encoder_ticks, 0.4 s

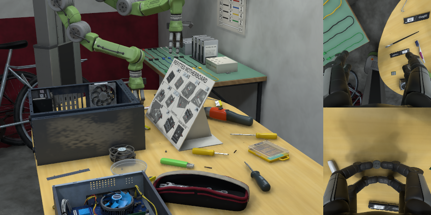R joints -10 2 15 60 153 90 27, 451 -134 -3, 0 -1 -100, -73 69 -1, 14, tips 18 -16 130, 18 15 130, -18 7 130, -18 -5 130. L joints -5 0 54 51 131 133 -119, 542 155 235, 0 0 -100, 26 -97 0, 126, tips 18 74 147, 18 -74 147, -18 -74 147, -18 74 147. Torso joints 842. Base. Camera 1507 -2034 759, -41 85 -34, 90 43 -2
1933,2066,2214,2728,3785,3076,2354,14,18,-16,130,18,15,130,-18,7,130,-18,-5,130,1988,2050,2665,2629,3536,3565,694,126,18,74,147,18,-74,147,-18,-74,147,-18,74,147,842,0,0,2048

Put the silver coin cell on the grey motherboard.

1933,2059,2220,2736,3782,3085,2350,0,18,-11,128,18,9,128,-18,3,127,-18,-1,128,1988,2049,2666,2629,3536,3565,694,126,18,74,147,18,-74,147,-18,-74,147,-18,74,147,842,0,0,2048
